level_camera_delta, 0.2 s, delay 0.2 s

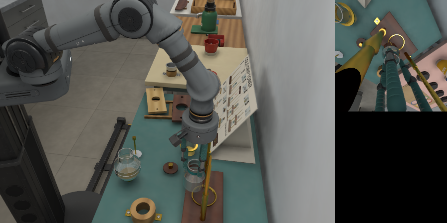R 85 665 598, -1 100 1, 99 1 -16, 47. Base. Camera 1564, 0 60 80, 100 0 0

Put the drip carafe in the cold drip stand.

R531525487499500499495 B500500500
